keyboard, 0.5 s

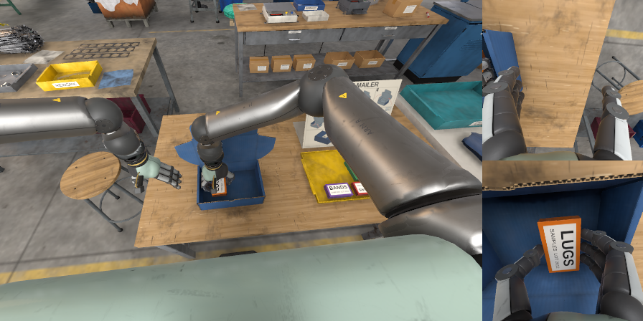R -91 647 321, 0 100 0, -99 0 -12, 56, tips 0 -39 145, 23 35 147, 0 35 147, -23 35 147. L -302 571 287, -1 100 0, -99 -1 -10, 126, tips 0 76 145, 23 -73 146, 0 -74 146, -23 -74 146. Base. Head -6 56. Camera 1487, 0 83 56, 100 0 0

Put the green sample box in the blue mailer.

R> d68 r65 w6 z15 thumb 0 -8 0 index 0 9 0 middle 0 9 0 ring 0 9 0
